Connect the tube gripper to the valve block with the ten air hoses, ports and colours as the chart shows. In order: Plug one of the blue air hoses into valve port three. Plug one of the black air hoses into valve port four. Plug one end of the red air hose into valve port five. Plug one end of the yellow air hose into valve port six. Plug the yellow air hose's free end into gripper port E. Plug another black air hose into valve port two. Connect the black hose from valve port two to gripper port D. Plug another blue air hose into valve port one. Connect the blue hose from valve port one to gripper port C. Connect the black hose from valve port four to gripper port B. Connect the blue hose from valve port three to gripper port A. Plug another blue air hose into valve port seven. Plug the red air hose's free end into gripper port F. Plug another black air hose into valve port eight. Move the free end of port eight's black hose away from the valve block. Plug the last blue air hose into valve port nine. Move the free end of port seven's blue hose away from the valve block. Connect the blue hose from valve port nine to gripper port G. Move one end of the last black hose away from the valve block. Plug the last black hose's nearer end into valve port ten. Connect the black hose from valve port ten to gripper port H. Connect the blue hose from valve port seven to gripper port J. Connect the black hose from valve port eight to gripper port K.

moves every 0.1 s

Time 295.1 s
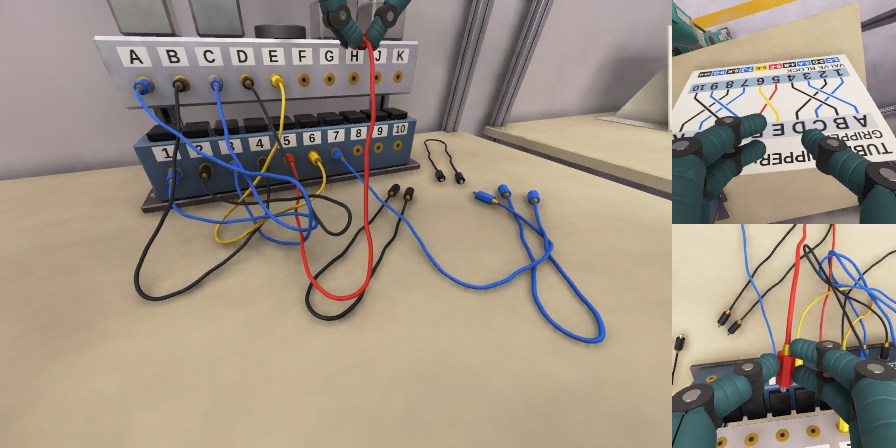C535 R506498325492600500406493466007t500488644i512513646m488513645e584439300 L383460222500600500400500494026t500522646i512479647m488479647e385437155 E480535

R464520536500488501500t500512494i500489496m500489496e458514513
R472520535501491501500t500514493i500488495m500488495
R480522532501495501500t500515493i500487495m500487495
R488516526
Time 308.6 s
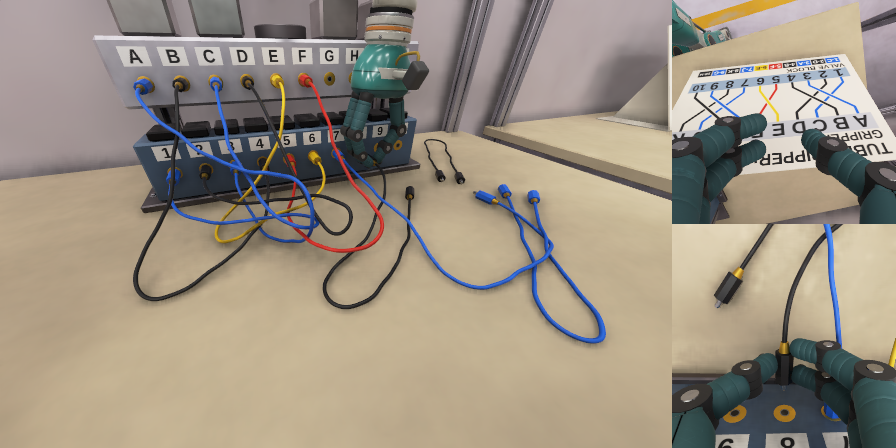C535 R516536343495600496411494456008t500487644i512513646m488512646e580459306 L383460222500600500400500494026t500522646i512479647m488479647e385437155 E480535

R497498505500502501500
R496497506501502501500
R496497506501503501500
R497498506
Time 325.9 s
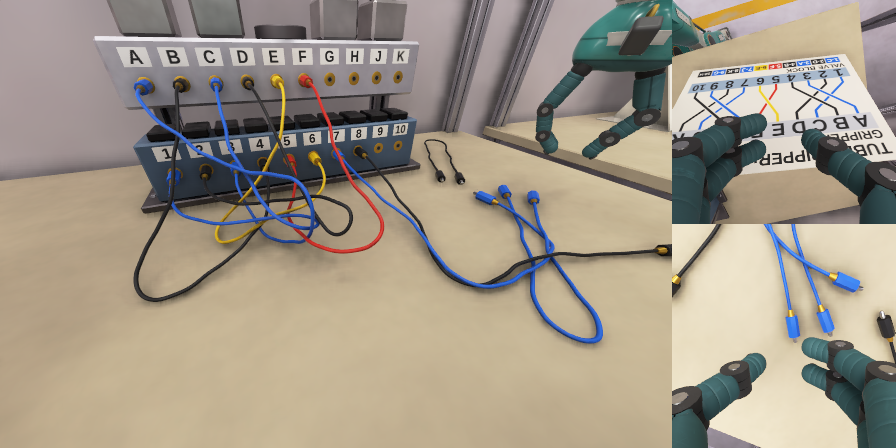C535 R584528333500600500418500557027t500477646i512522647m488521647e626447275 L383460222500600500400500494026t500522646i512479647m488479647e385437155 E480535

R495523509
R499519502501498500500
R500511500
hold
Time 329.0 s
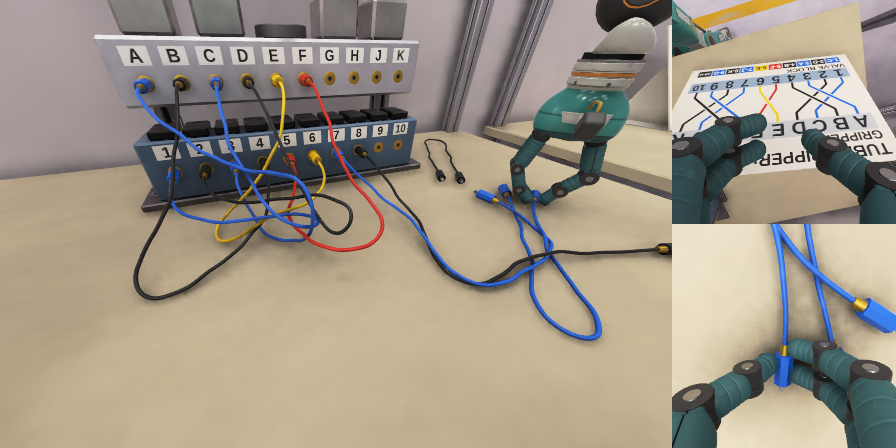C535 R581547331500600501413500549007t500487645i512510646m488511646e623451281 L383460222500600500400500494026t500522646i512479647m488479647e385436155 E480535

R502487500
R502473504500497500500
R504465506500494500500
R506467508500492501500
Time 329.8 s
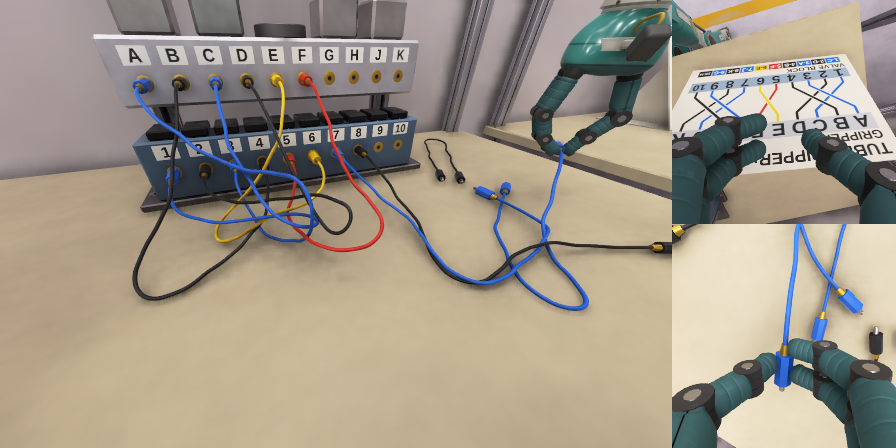C535 R584528336499600501406499534007t500487645i512511646m488511646e625447277 L383460222500600500400500494026t500522646i512479647m488479647e385436155 E480535

R476487508500482501500
R461490507500478501500e483498518
R448495504500476502500e476499524
R442498501500477502500e473500525
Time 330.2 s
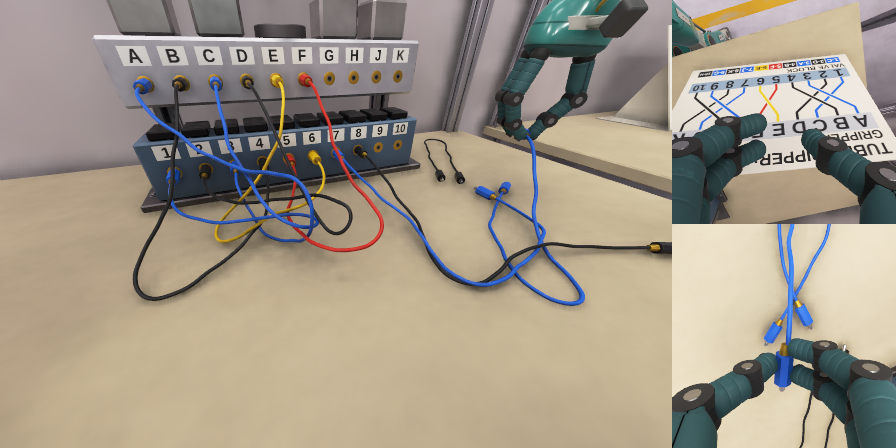C535 R568523338497600500400497503007t500487645i512511646m488511646e618447284 L383460222500600500400500494026t500522646i512479647m488479647e385437155 E480535

R442500500500478502500e471503525
R443502499500479502500e468503525
R443503500500480502500e465504524
R447506503500482501500e463508523
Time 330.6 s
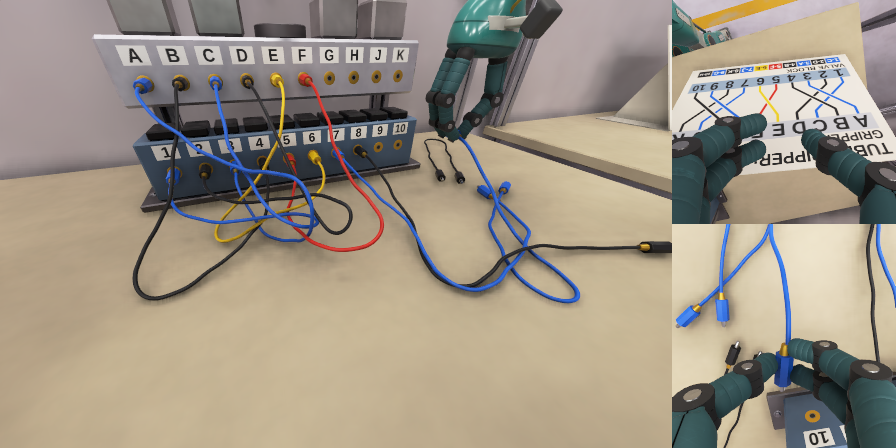C535 R542524338495600498405494471007t500487645i512511646m488511646e603448295 L383460222500600500400500494026t500522646i512479647m488479647e385436155 E480535

R454511507500485501500e463510520
R468520514499490501500e468514517
R480524519500495501500
R489522517
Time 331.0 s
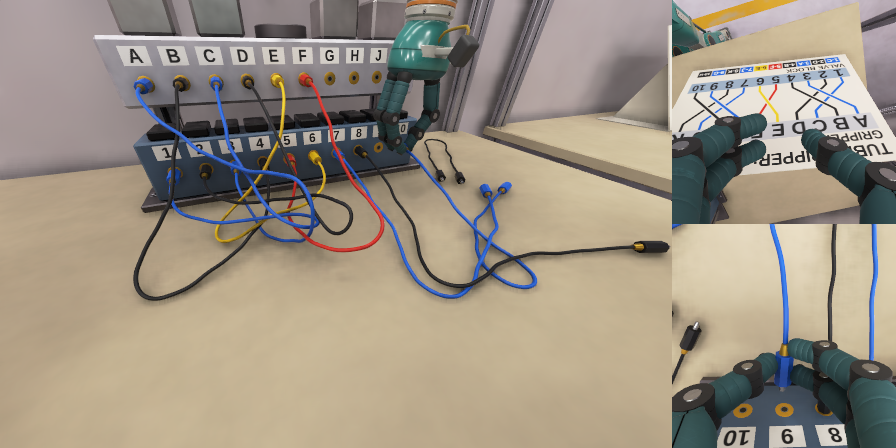C535 R527531343494600496411493456007t500487645i512511646m488511646e589454303 L383460222500600500400500494026t500522646i512479647m488479647e385436155 E480535

R494514513
R498507506
R500503501500500500500
hold
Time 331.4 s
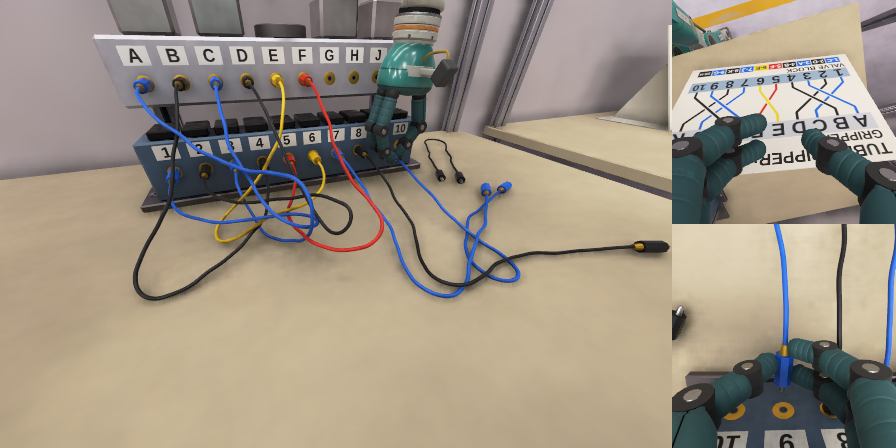C535 R525535347494600497411493455007t500487645i512511646m488511646e586457304 L383460222500600500400500494026t500522646i512479647m488479647e385436155 E480535

hold
R499499503501500501500
R497498506502500501500
R496498507502499501500
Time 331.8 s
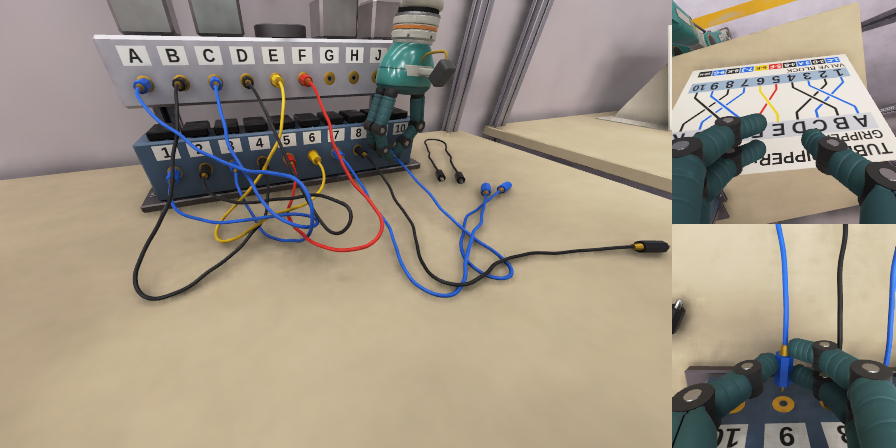C535 R524535348493600498411493455007t500487645i512511646m488511646e585457304 L383460222500600500400500494026t500522646i512479647m488479647e385436155 E480535

R496498507
R497499507501500500500
R498500506
R499500505
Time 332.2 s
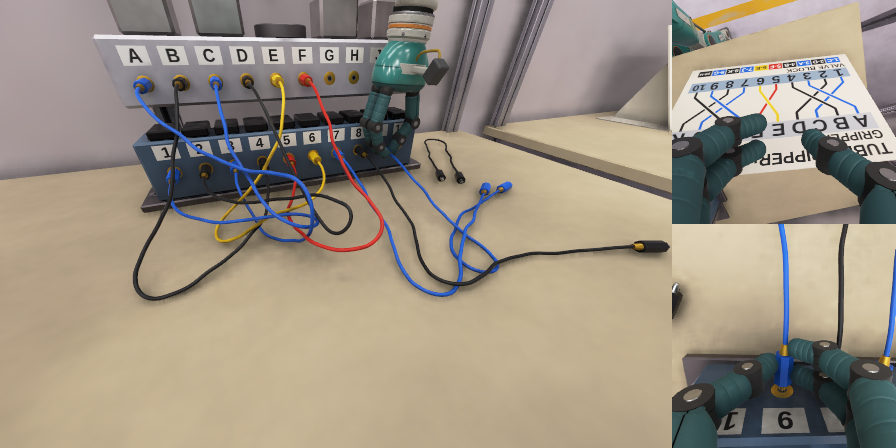C535 R523534351493600499411493454007t500487645i512511646m488511646e583457305 L383460222500600500400500494026t500522646i512479647m488479647e385436155 E480535

R498499506
R498499507
R498499508
R498499510
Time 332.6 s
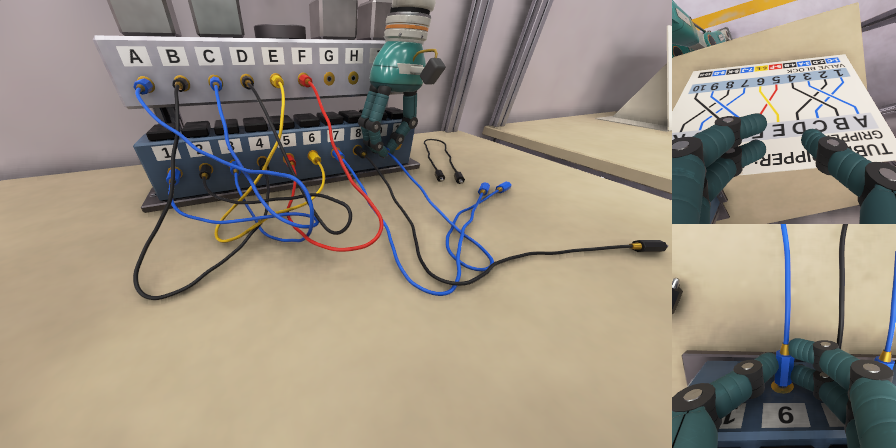C535 R522534352493600498411493454007t500488645i512511646m488512646e582458306 L383460222500600500400500494026t500522646i512479647m488479647e385437155 E480535

R497499511
R497498512
R496498514
R497498511
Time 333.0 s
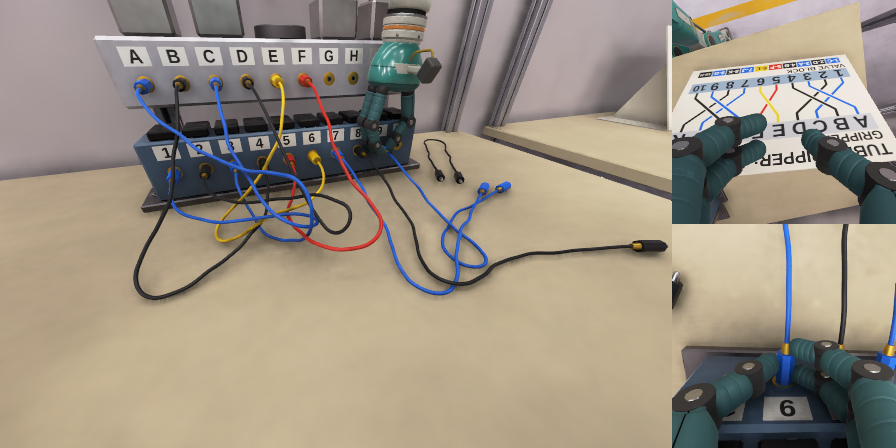C535 R522534354493600497411493454007t500488645i512512646m488512647e580459306 L383460222500600500400500494026t500522646i512479647m488479647e384437155 E480535

R497496511
hold
hold
R498497507
R499498503
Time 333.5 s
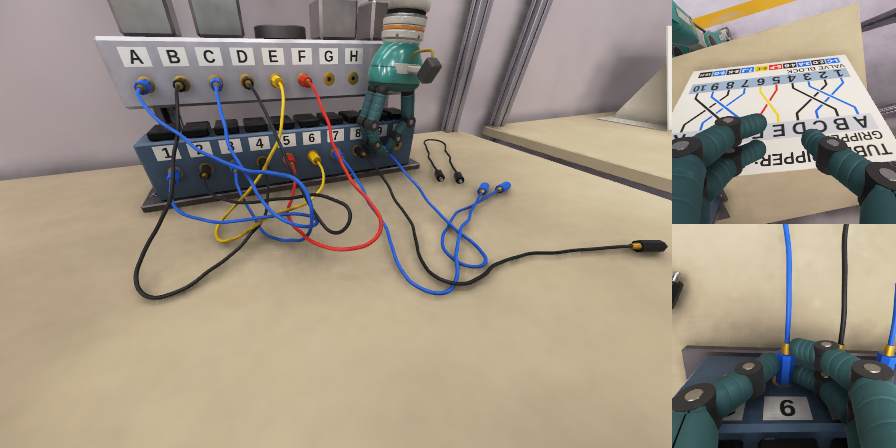C535 R522534354493600498411493454007t500488645i512512646m488512647e580459306 L383460222500600500400500494026t500522646i512479647m488479647e385437155 E480535

R500499500
R500500497
Rt500512494i500490496m500490495
R500500498t500501498i500500499m500499498
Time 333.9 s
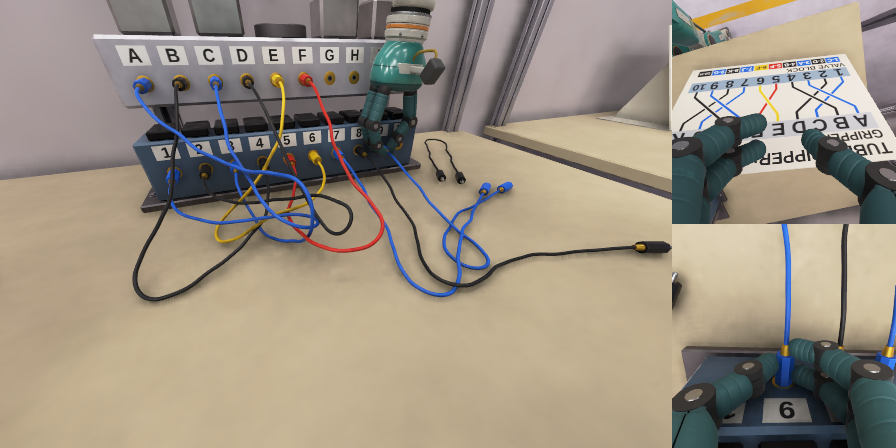C535 R522534352492600500411493454007t500488645i512511646m488512647e582458305 L383460222500600500400500494026t500522646i512479647m488479647e385436155 E480535

Rt500493500i500506500m500506500
Rt500493500i500508500m500507500
Rt500493501i500507501
Rt500497501i500503501
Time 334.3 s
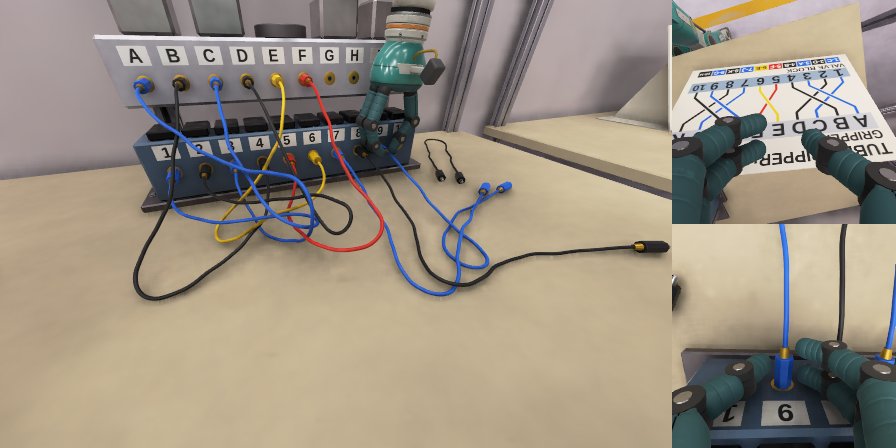C535 R522534352492600500411493455020t500481645i512518646m488518646e582458305 L383460222500600500400500494026t500522646i512479647m488479647e385437155 E480535

R500499500m500501500
R500498499t500501500e500495499
R502493495
R505488489
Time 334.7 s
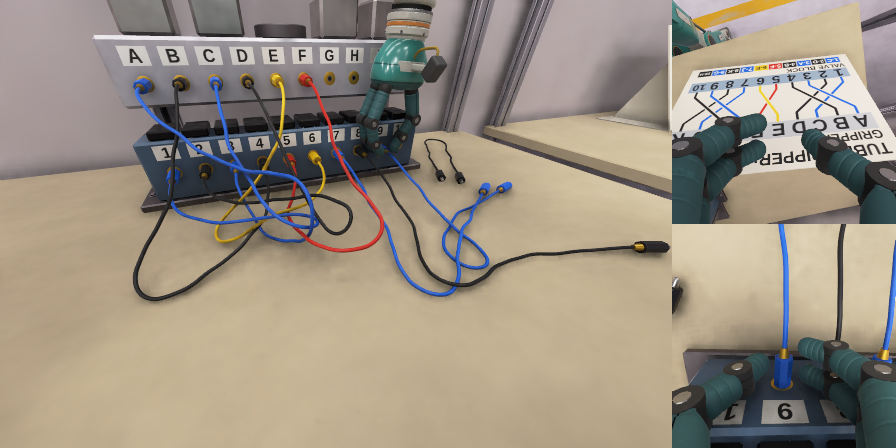C535 R523533351492600500411493454022t500480646i512519647m488519646e583456305 L383460222500600500400500494026t500522646i512479647m488479647e385437155 E480535

R511480481500503500500
R518471478500508500500t500499500i500501500
R530466483500517499500
R540468490499527498500m500501500
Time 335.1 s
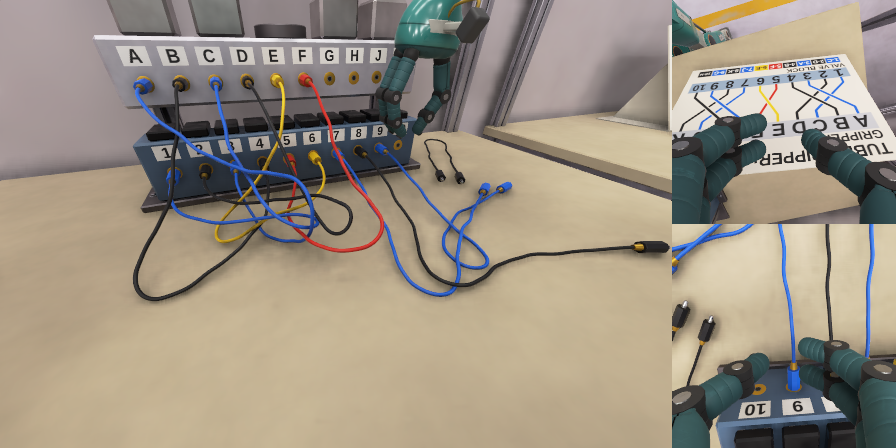C535 R531522343493600501406494467022t500480645i512519647m488519646e595449300 L383460222500600500400500494026t500522646i512479647m488479647e385437155 E480535

R546479496498533498500t500499500e530484481
R547494499498535498500t500499500i500501499m500502500e526491483
R545513500498536497500t500499500i500501500e523501486
R543528500498536497500t500499500i500502500e519506489
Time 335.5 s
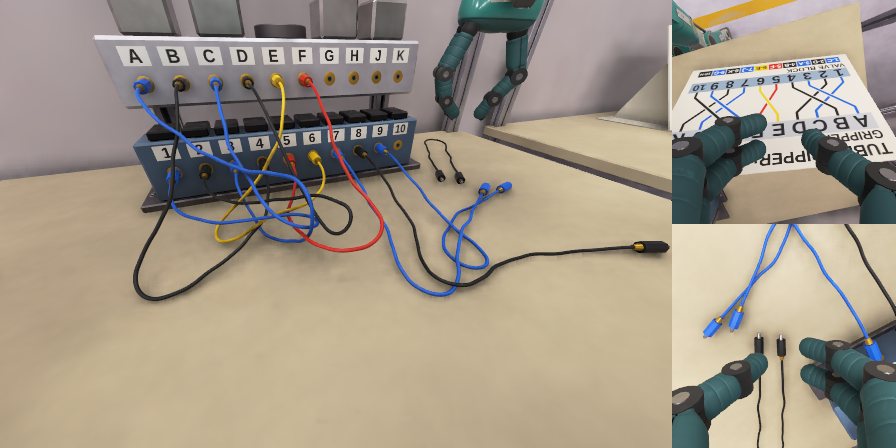C535 R551519343497600502402497519025t500479646i512520646m488521646e607445292 L383460222500600500400500494026t500522646i512479647m488479647e385437155 E480535

R539536500499532498500t500499500
R532535500499526498500
R520529499499517499500
R509520500500508500500
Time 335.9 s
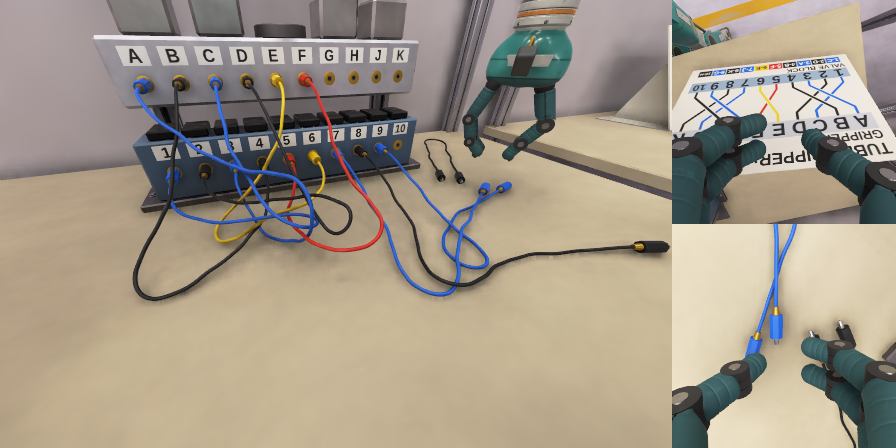C535 R565533342500600500417500555026t500478646i512521647m488521646e612449290 L383460222500600500400500494026t500522646i512479647m488479647e385436155 E480535

R503510500
hold
R500500500500500500500
hold
Rt500504500i500495500m500496500
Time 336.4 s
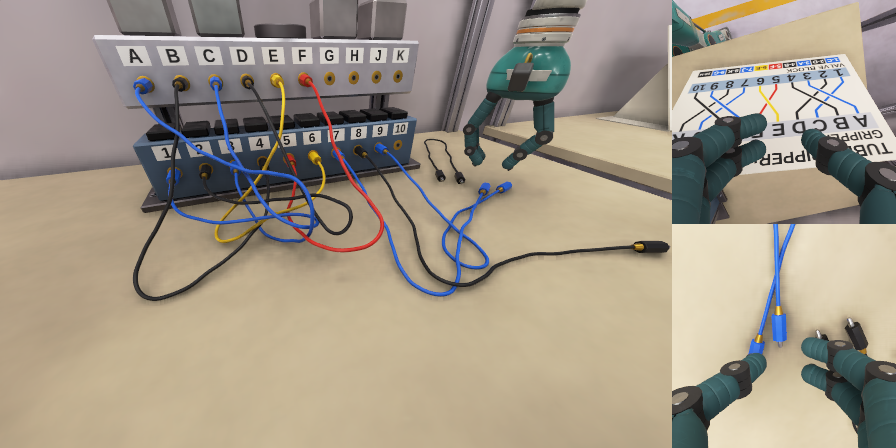C535 R566536343500600500418500557026t500478646i512521647m488521646e612450290 L383460222500600500400500494026t500522646i512479647m488479647e385437155 E480535

Rt500505500
Rt500505500i500495500m500496500
Rt500505500i500494500m500496500
Rt500505500i500495500m500496500
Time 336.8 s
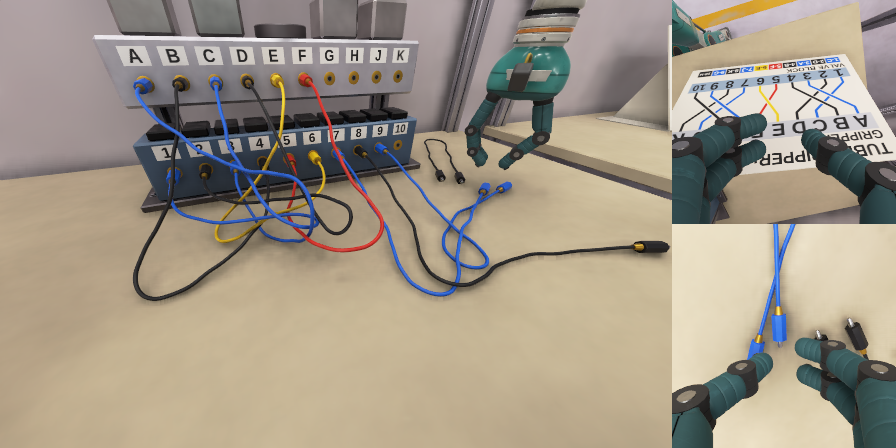C535 R566536343500600500418500557016t500483646i512516647m488517646e612450290 L383460222500600500400500494026t500522646i512479647m488479647e385437155 E480535

Rt500505500i500494500m500496500
Rt500504500m500496500
Rt500501500i500499500m500500501
Rt500504498i500497498m500497499
Rt500501500i500499500m500497500
R499501500
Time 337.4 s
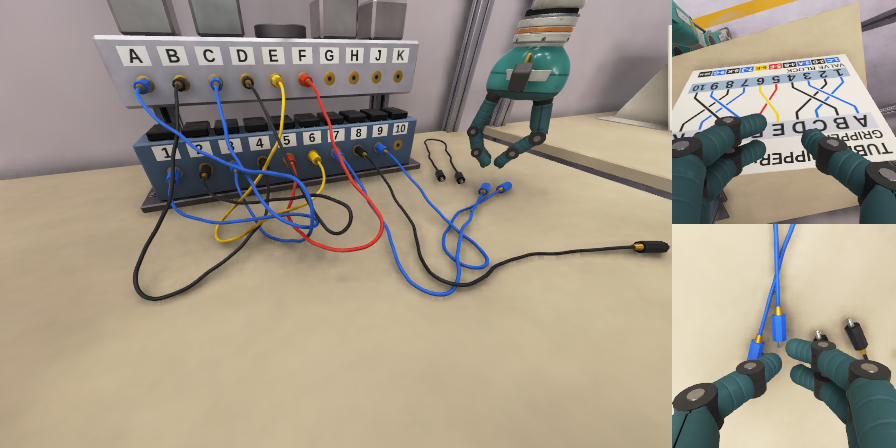C535 R566536343500600500418500557003t500490645i512509646m488511646e612450290 L383460222500600500400500494026t500522646i512479647m488479647e385437155 E480535

R498504497t500499501
R498508494500501500500
R498514492
R498518491500501499500
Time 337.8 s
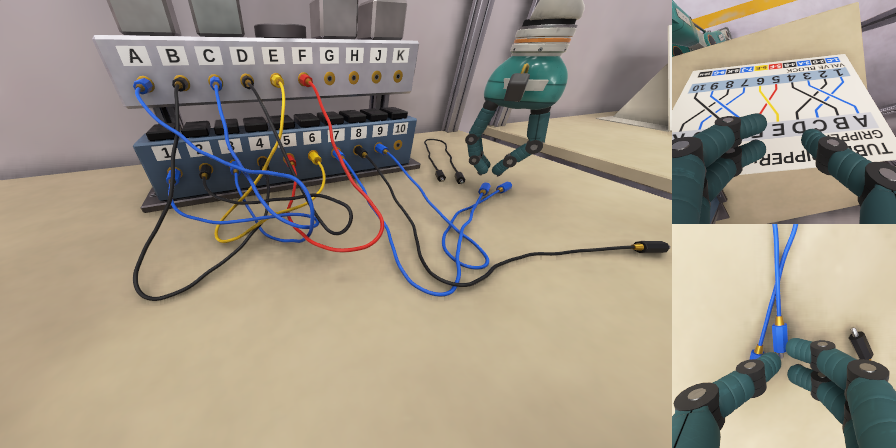C535 R565540340500600500419500558004t500489646i512510647m488510647e613451290 L383460222500600500400500494026t500522646i512479647m488479647e385437155 E480535

R498516494
R498511498
R495506503
R492500507t500496500i500504500m500504500
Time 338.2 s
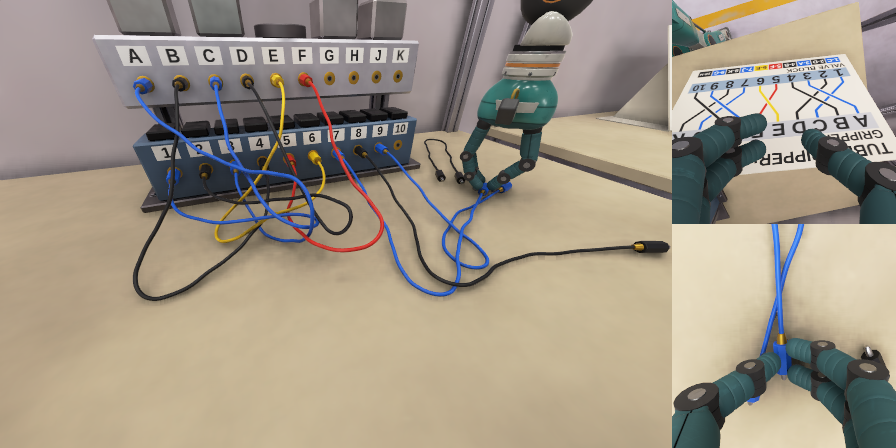C535 R564545339500600500419500559004t500489646i512510647m488510647e611454291 L383460222500600500400500494026t500522646i512479647m488479647e385437155 E480535

R495492507t500491500i500509500m500508500e494495503
R499484505t500495500i500504500m500504500
R502479503t500492500i500509500m500509500
R502481501i500506500
